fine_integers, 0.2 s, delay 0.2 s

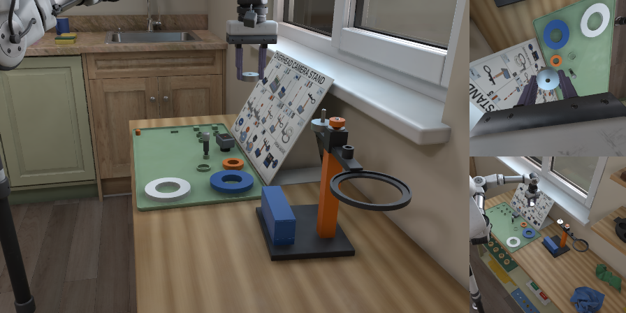R 718 240 269, -1 0 -100, -99 -10 0, 40. Base. Camera 630 -788 492, 5 92 -39, 100 -5 1
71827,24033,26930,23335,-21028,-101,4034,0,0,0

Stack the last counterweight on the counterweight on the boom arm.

76743,15469,29280,23205,-21165,-114,3026,-14,18,1
